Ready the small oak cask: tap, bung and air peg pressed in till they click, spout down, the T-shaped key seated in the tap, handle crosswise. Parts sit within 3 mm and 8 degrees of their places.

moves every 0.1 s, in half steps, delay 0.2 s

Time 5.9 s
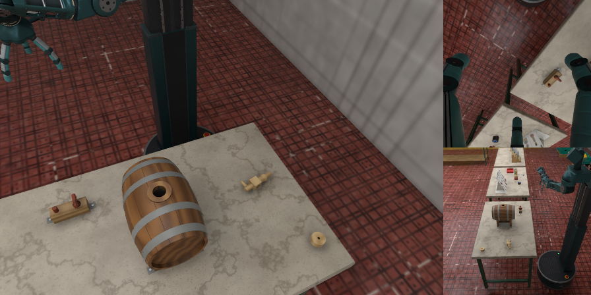C551 R363652452500600500550500413148t500416653i573542653m427542653e418610481

hold
R505506489496502502500t500506500i495497500m505497500
R511514471492506503500t500512500i490494500m510494500
R524522448485512506500t500511500i490494500m510494500
R534526427479520510500t500509500i491495500m509495500
R543528416477524510500t500506500i491495500m509495500
R548524413475524507500t500505500i491495500m509495500
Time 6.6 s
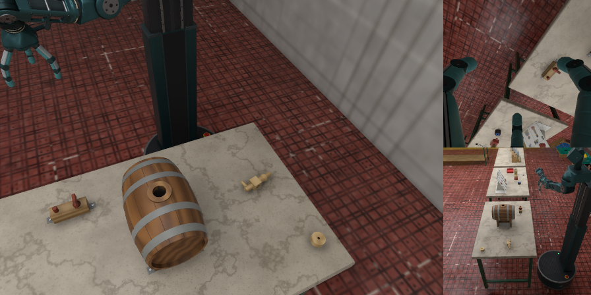C551 R368656441495599489541492409125t500429653i561535653m439535653e422612478

R552520411475526507500t500505500i491495500m509495500
R556516414475528507500t500507500i491495500m509495500
R559512418475528505500t500508500i491495500m509495500
R563508420475528503500t500508500i496498500m504498500
R567506425477528504500t500508500i496498500m504498500
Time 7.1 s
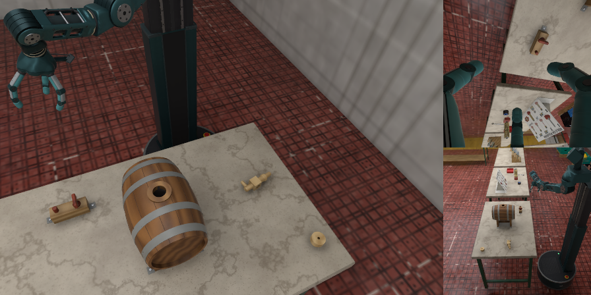C551 R382661417483594470519473405098t500439653i548528653m452528653e432613471

R570504429479530504500t500508500
R574504434480532502500t500501500i492495499m508495499
R575502438480532500500t500515498i476486494m524486494
R579500444480530498500t500501500i499499500m501499500
R584498449480532498500t500500499i507504501m493504501
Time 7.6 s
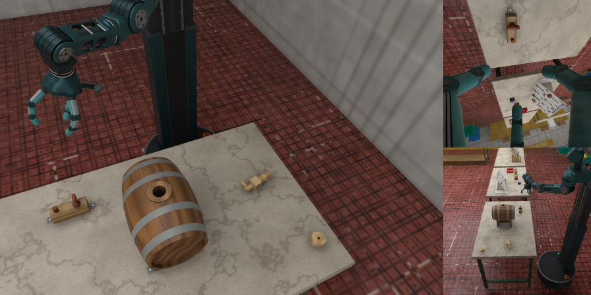C551 R401663397470586459493455411073t500450653i536521652m464521652e444614465

R587500455482532496500t500495500
R589500460483532494500
R590500466485534494500
R594500472485534494500
R597500479487532492500
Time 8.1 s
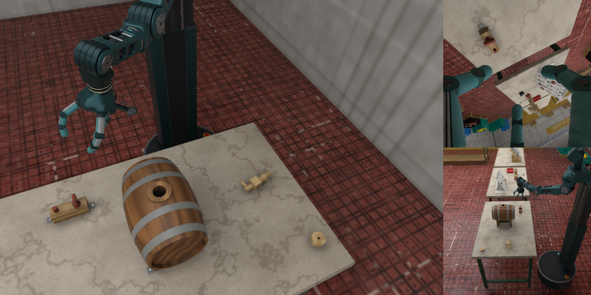C551 R425662385459580457465443426083t500450652i543525653m457525652e458615460

R598502485487532491500
R600504489487534491500
R601506495489534489500
R603506499491534487500
R602508505491534487500
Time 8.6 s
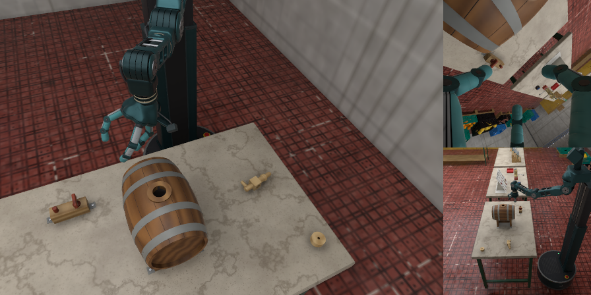C551 R452663381453579461440439449083t500450652i543525652m457525652e473618459

R601510511492532485500
R603512515492532483500
R602514519494532483500
R602514523496532483500
R602516525496532481500
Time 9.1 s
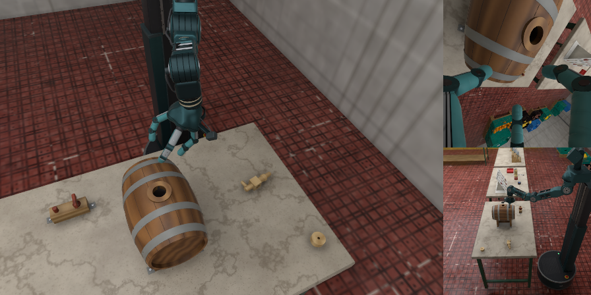C551 R481666385453583471419446475083t500450652i543525652m457525652e486621462

R601518529496530479500
R599518531498530478500
R597518535498530478500
R595518537498528478500
R592520538501528476500
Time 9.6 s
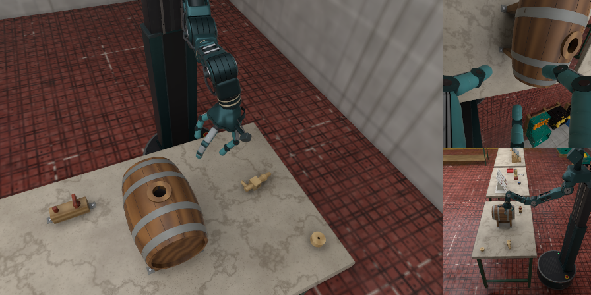C551 R509671393462591481407462502083t500450652i543525652m457525652e496626466

R590520538503528476500
R588520540503528474500
R582520537503526474500
R574518536503524476500
R559514531502518480500
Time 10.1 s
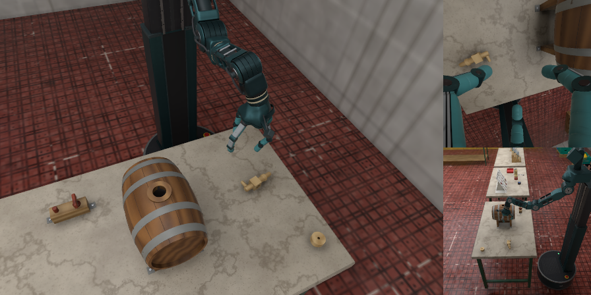C551 R536677405483598492405486529083t500450652i543525652m457525652e503632473

R540512521502512484500
R521506510499508490500
hold
R500500500500500500500
hold
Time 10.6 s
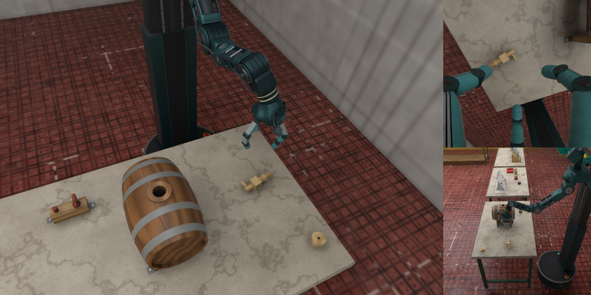C551 R544679409492599493407495537083t500450652i543525652m457525652e505636478

hold
R500502500
R500510500e500510500
R500520500e500522500
R500530500e500532500
R500538498e500538500
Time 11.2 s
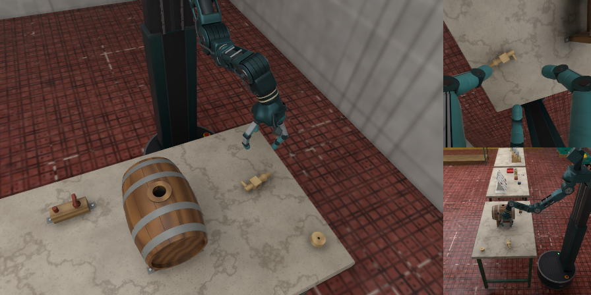C551 R544681409492599494407495537083t500450652i543525652m457525652e505638478

R500546500e500542500
R500552500e498544502
R500548500e500544502
R500544500e500544500
R500542500e500544500
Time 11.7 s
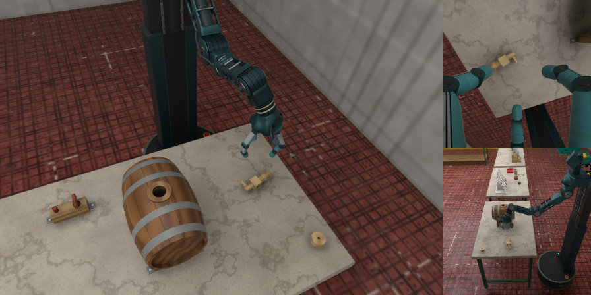C551 R544694409491599494407494537083t500450652i543525652m457525652e505650478

R500542500e500544500
R500542500e500544500
R500542500e500544500
R500544500e500544500
R500544500e500544502
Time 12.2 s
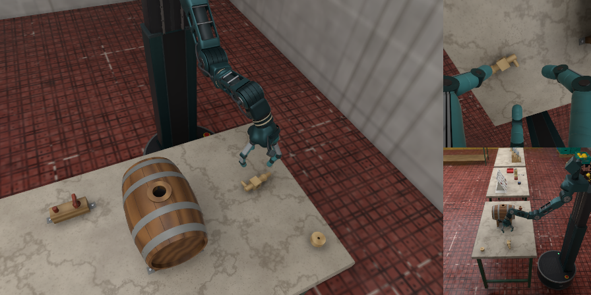C551 R544705409491599494407494537083t500450652i543525652m457525652e505662478

R500544500e500544502
R500542500e500544500
R500544500e500544500
R500546500e500544502
R500542502e500542502
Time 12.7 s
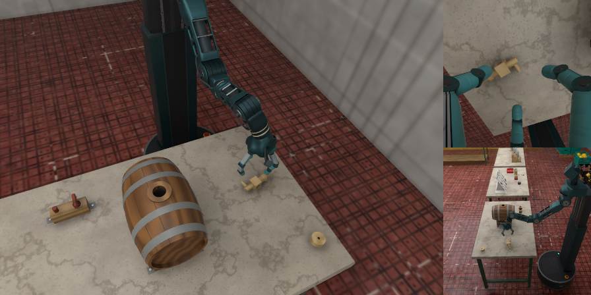C551 R544717409491599494407494537083t500450652i543525652m457525652e505674478

R500538502e500540500
R500540500e500540500
R500540500e500540500
R500538500e500540500
R500536500e500540500
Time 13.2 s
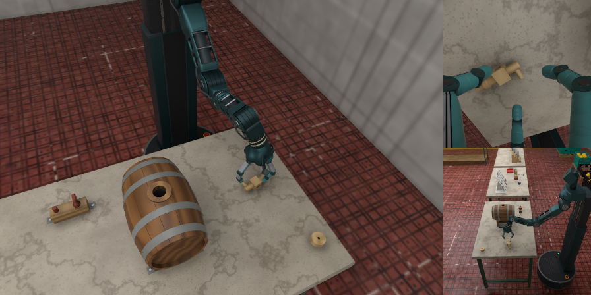C551 R544730409491599494407494537083t500450652i543525652m457525652e505685478

R500530500e500538498
R500518500e500528498
R500508500
hold
hold
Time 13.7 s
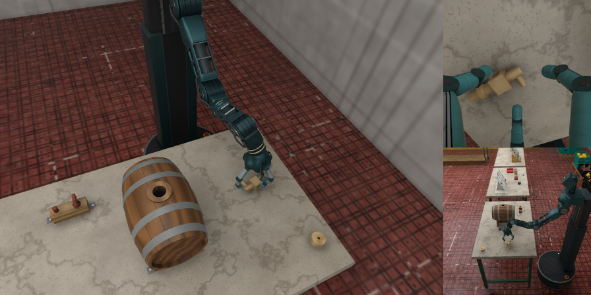C551 R544736409492599493407495537083t500450652i543525652m457525652e505693478

hold
hold
R500516500t500504500i497498500m503498500
R502532500t500505500i496497500m504497500
R502544502t500505500
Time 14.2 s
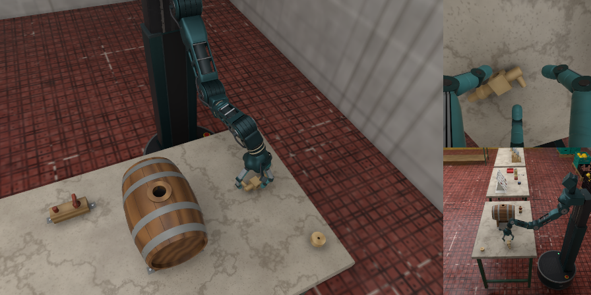C551 R544738409491599494407494537082t500451652i543525653m457525652e505693478

R502546502t500505500i496497500m504497500
R500540502t500505500i496497500m504497500
R500530500t500505500i496497500m504497500
R500516500t500504500i496497500m504497500
Rt500504500i496497500m504497500
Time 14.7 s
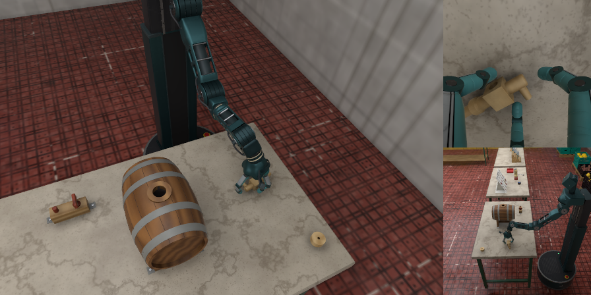C551 R544748410491599494407494537067t500459652i536521653m464521653e504695479

R500500500t500504500i495497500m505497500
Rt500504500i495497500m505497500
Rt500504500i495497500m505497500
Rt500504500i495497500m505497500
Rt500504500i495497500m505497500
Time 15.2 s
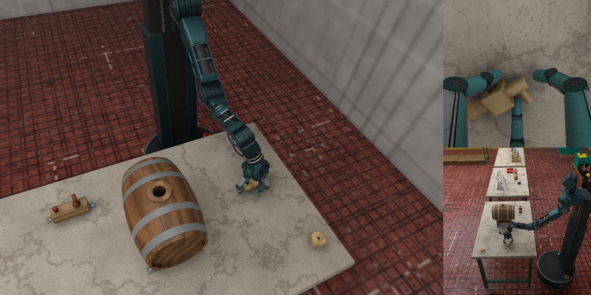C551 R544749409491599494407494537052t500465652i530517653m470517653e504695479

Rt500504500i495497500m505497500
Rt500504500i495497500m505497500
Rt500504500i495497500m505497500
Rt500499500i495497500m501500500
Rt500499500i495497500
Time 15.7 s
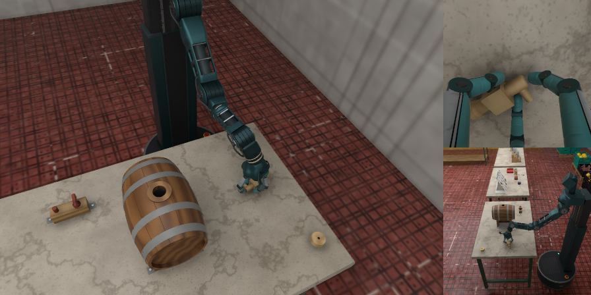C551 R544749409491599494407494537038t500470652i522513653m476514653e504695479

Ri495497500
Ri495497500
Ri498499500
Rt500513496i484491491m517490492
Rt500526488i470483477m533481479
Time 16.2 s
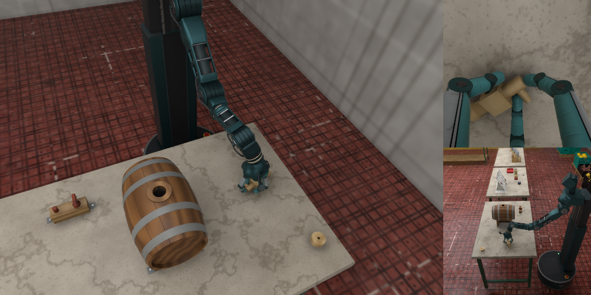C551 R544749409491599494407494537034t500470652i517510653m477514653e504695479

Rt500533481i462478465m540477467
Ri468481470m534480472
Ri469482472m532481475
Rm531482476
hold
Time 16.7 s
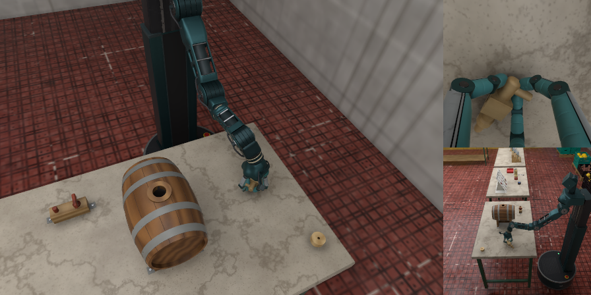C551 R544749409492599494407495537019t500475650i510506649m485509649e504695479

R500498500i469481473
R500480500
R500458500i470481473
R500442500i470481473m531481476
R498438500500498502500i470481473m530481476
R490450497492490513500t500531482i470481473m530481476
R479468494487480529500i470481473m530481476
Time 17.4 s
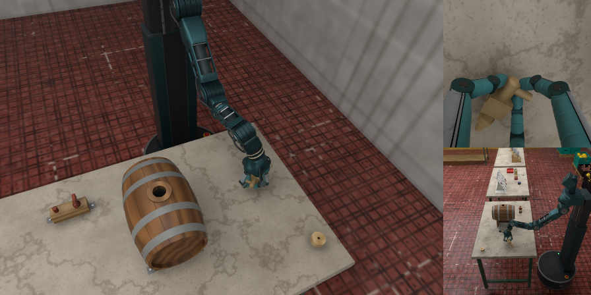C551 R544738409491599493407494537019t500475650i510506649m485509649e505694478

R469482493484476536500i470481473m530481476
R463490490483474540500i471480473m530481476
R459494491485474541500i471480473m530481476
R456494493487474543500t500531481i471480473m530481476
R454494495489474543500i471480474m530481476
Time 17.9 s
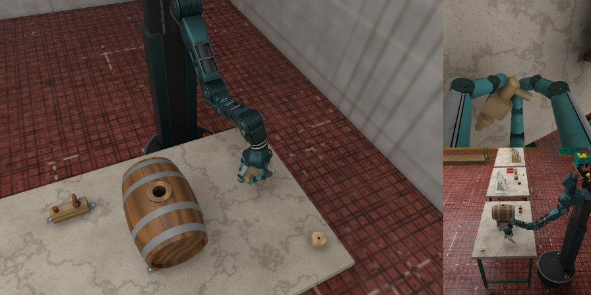C551 R536732407466591476406471520019t500475651i510506649m485509649e508694480

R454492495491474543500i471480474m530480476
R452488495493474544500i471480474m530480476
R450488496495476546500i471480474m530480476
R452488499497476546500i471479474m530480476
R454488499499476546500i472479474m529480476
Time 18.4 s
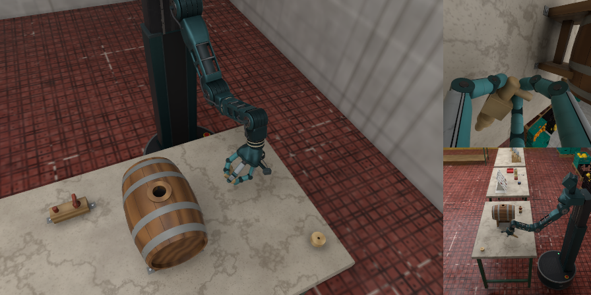C551 R521729405440566455426433501019t500475650i510506649m485509649e509698484

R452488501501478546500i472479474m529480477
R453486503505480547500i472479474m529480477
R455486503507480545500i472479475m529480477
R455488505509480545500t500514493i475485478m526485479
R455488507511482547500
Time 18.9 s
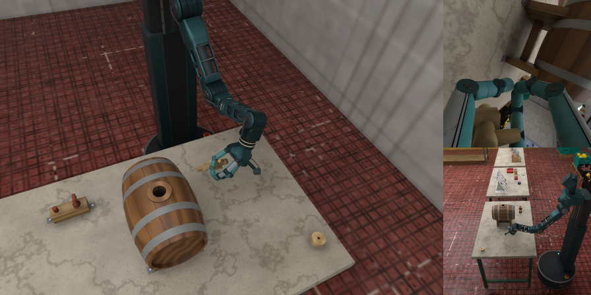C551 R509725404429541443458410488000t500491643i502501644m493504645e507702489

R465490506510486539500t500488509i508504508m493504507
Rt500492507i507504507m494503506
Rt500496506i505503506m496502505
R500500500500500500500t500503502i500500502m500500502
Rt500505501i497498501m503499501
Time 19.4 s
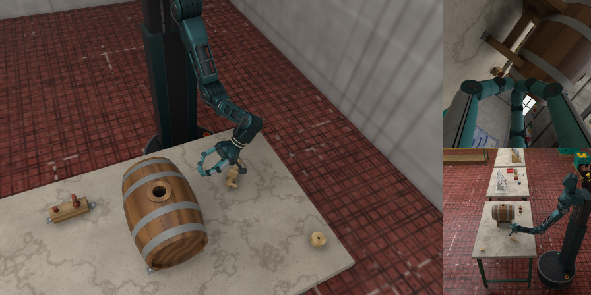C551 R500722405427523436489403478009t500483651i507504651m489507651e505705492

Rt500506500i496498500m504498500
Rt500505500i497498500m504498500
Rt500506500m504497500
Rt500506500m505497500
R502500500t500499499i503502499m500500499
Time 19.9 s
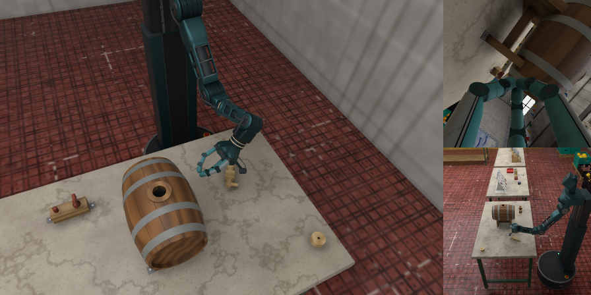C551 R500722405427523436489403478001t500490653i506503653m491505653e505705493

R518494504499500494500t500493499i507504499m495503499
R537488510499498488500t500487499i511507499m489506499
R562492519500496480500t500484500i515509500m485508500
R584500525501496474500t500483499i516509500m484509500
R593506532503496470500t500483499i517510500m484509500
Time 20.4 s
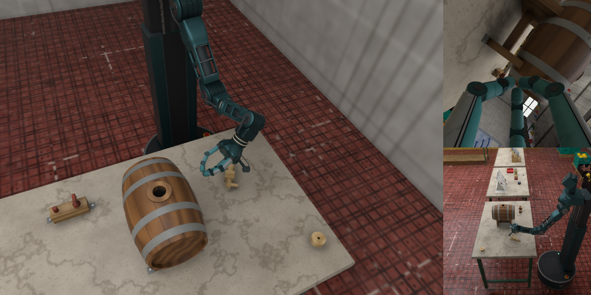C551 R506721407429527435483404478017t500482653i514508652m486508652e508705493

R597510537508494469500t500482500i517510500m484510500
R596514541511494469500t500482500i517510500m483510500
R594516543513494471500t500487500i512507500
R591516546513494471500
R589516550515494473500
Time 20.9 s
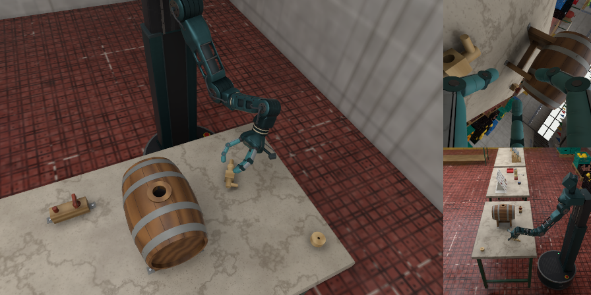C551 R535725418445552435456415470077t500452652i541523652m460523653e516702495

R585516554519494476500
R582516557521494476500
R582518561523494476500
R580518563523494478500
R575514567522492480500
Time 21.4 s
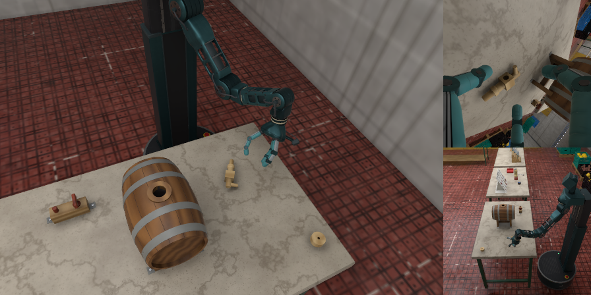C551 R559730434463574444441434454083t500450652i543525652m457525652e523699498

R572514572524492481500
R570514576526494483500
R566512578526492485500
R562510579526492485500
R559510581526492485500
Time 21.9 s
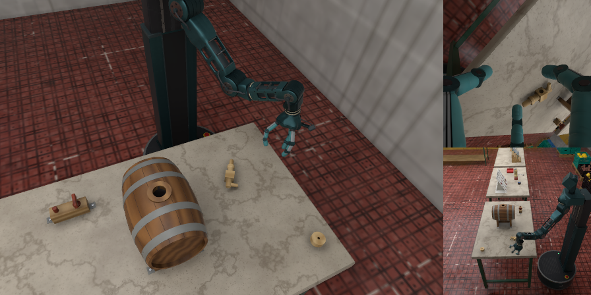C551 R578734452478588458435455439083t500450652i543525652m457525652e528696501

R557508587526492487500
R555506589526492487500
R550504590526492487500
R546504592525492489500
R540502589525494491500
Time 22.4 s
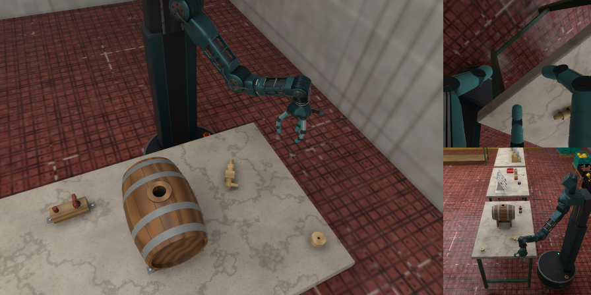C551 R595736479493598482437482425083t500450652i543525652m457525652e532695506

R535500584523494492500
R525500565517494494500
R515498544511496495500
R508498523506498497500
R503500506
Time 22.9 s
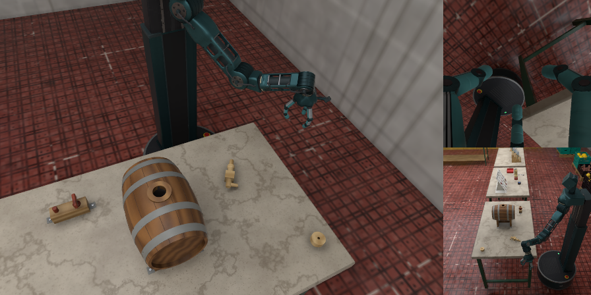C551 R603737498499600498440498420083t500450652i543525652m457525652e535696511

hold
hold
hold
B495500500
B484500500
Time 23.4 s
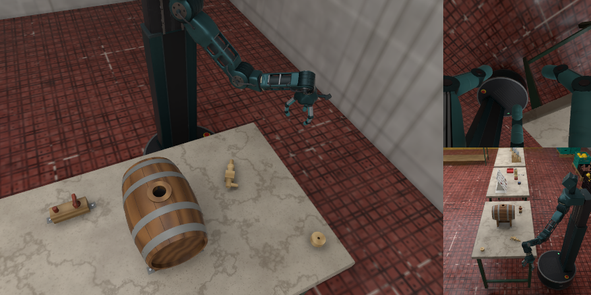C551 R604737500500600500440500420083t500450652i543525652m457525652e535695511

B472500500
B462500501
B453500501
B445500501
B439500500
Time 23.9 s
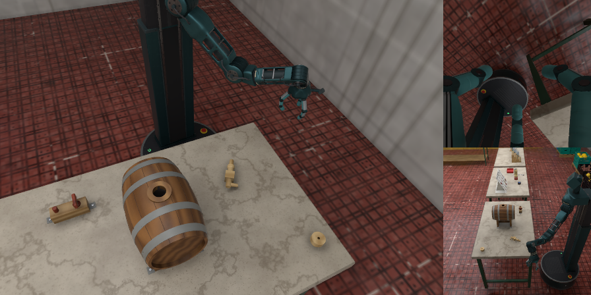C551 R596737515500600500441501420083t500450652i543525652m457525652e527695526

B436500501
B435500501
B436500501
B440500501
B446500501
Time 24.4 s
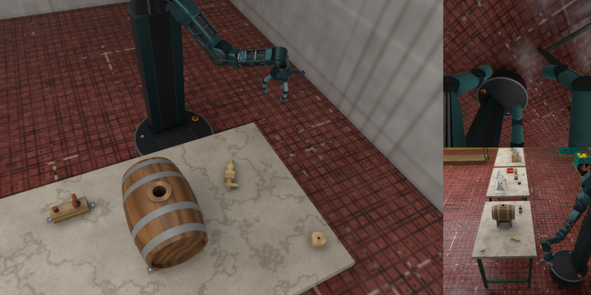C551 R577736548501600500441500419083t500450652i543525652m457525652e509695556

B455500500
B464500500
B475500500
B487500500
B496500496
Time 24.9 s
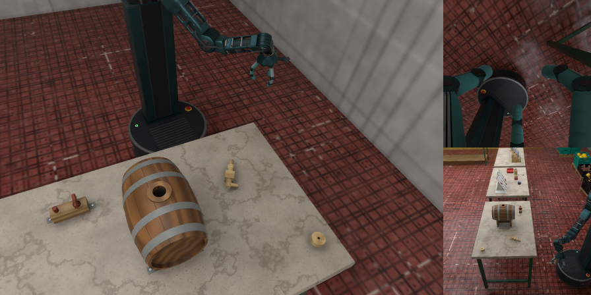C551 R567736566501600500441500419083t500450652i543525652m457525652e498696576

B500500486
B501500471
R498498498 B501500456
R496498498 B500500444
B499500435
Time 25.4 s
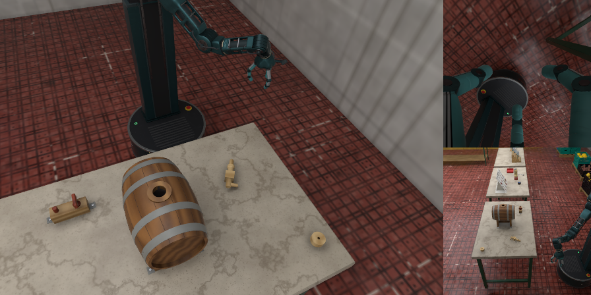C551 R561737552500600500433500426083t500450652i543525652m457525652e494695571

B500500430
B500500429
B500500431
B500500436
B500500445
